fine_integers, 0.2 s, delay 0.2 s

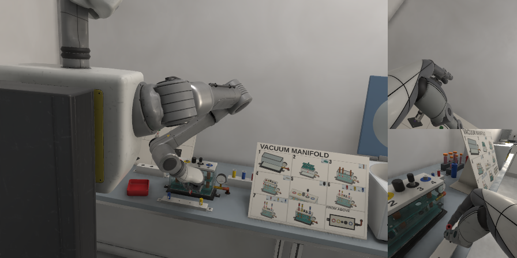R 428 -264 883, 50 11 -86, 21 -98 0, 1, tips 16 38 134, 17 62 135, 7 47 76, -11 44 68. L 598 100 1222, 54 -83 -16, -81 -45 -38, 104, tips 9 10 133, 25 -112 135, 7 -113 135, -11 -113 131. Base. Camera -620 -363 1416, 96 10 -27, 12 -99 7
42811,-26401,88317,-29561,-3166,-8208,55,1643,3760,13403,1742,6166,13548,698,4704,7614,-1087,4391,6759,59841,9976,122163,16436,-13637,17378,10370,877,987,13310,2492,-11248,13484,651,-11252,13532,-1136,-11319,13130,0,0,0

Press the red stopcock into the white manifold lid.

47482,-23653,96987,-29608,-3149,-8197,0,1728,4372,13206,1843,5578,13358,702,4713,7144,-1086,4494,6354,59829,10037,122182,16429,-13642,17384,10370,878,986,13311,2493,-11248,13484,651,-11251,13532,-1136,-11319,13130,-11,-2,-6
